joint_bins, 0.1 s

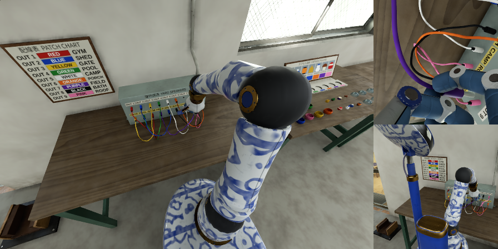R joints 46 12 43 116 -19 34 18, 526 -67 185, 38 -7 -92, 91 -15 38, 14, tips 0 29 103, 8 0 129, -8 0 129. Torso joints 484. Base. Camera 14 128 706, 63 -19 -75, -29 -96 0

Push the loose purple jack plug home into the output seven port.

121 142 125 118 120 128 124 0 128 128 128 128 128 128 128 128 128 128 128 128 128
